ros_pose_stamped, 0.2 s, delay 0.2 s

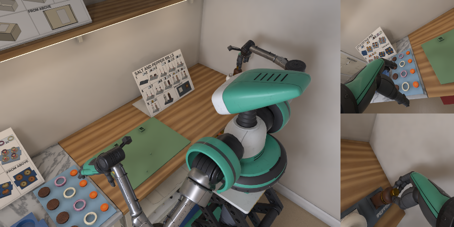R 445 -684 183, 0 0 -100, 54 -84 0, 13, tips 13 33 123, 24 63 125, 5 59 124, -10 43 56, -22 42 51. L 343 480 239, 0 0 -100, -96 -26 0, 96, tips 15 12 123, 21 -106 124, 4 -106 125, -13 -107 122, -28 -104 102. Base. Camera -231 702 1037, 52 -55 -65, -73 -69 0
right_pose: {position: {x: 0.4449, y: -0.6836, z: 0.1832}, orientation: {x: -0.960, y: -0.280, z: 0.002, w: 0.001}}
right_gripper: {position: 0.0134}
right_thumb: {thumb_x: 0.0132, thumb_y: 0.0328, thumb_z: 0.1235}
right_index: {index_x: 0.0243, index_y: 0.0631, index_z: 0.1249}
right_middle: {middle_x: 0.0055, middle_y: 0.0594, middle_z: 0.1240}
right_ring: {ring_x: -0.0102, ring_y: 0.0427, ring_z: 0.0558}
right_little: {little_x: -0.0218, little_y: 0.0415, little_z: 0.0510}
left_pose: {position: {x: 0.3425, y: 0.4801, z: 0.2387}, orientation: {x: 0.795, y: -0.606, z: 0.001, w: 0.001}}
left_gripper: {position: 0.0960}
left_thumb: {thumb_x: 0.0151, thumb_y: 0.0120, thumb_z: 0.1231}
left_index: {index_x: 0.0211, index_y: -0.1057, index_z: 0.1242}
left_middle: {middle_x: 0.0040, middle_y: -0.1062, middle_z: 0.1253}
left_ring: {ring_x: -0.0125, ring_y: -0.1069, ring_z: 0.1215}
left_little: {little_x: -0.0281, little_y: -0.1044, little_z: 0.1022}
base: {forward: 0.0000, left: 0.0000, turn_left: 0.000}

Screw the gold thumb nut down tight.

right_pose: {position: {x: 0.4440, y: -0.6833, z: 0.1840}, orientation: {x: -0.975, y: -0.222, z: 0.002, w: 0.001}}
right_gripper: {position: 0.0000}
right_thumb: {thumb_x: 0.0204, thumb_y: 0.0524, thumb_z: 0.1170}
right_index: {index_x: 0.0212, index_y: 0.0513, index_z: 0.1210}
right_middle: {middle_x: 0.0055, middle_y: 0.0515, middle_z: 0.1210}
right_ring: {ring_x: -0.0105, ring_y: 0.0421, ring_z: 0.0562}
right_little: {little_x: -0.0213, little_y: 0.0411, little_z: 0.0517}
left_pose: {position: {x: 0.3421, y: 0.4801, z: 0.2389}, orientation: {x: 0.795, y: -0.606, z: 0.002, w: 0.001}}
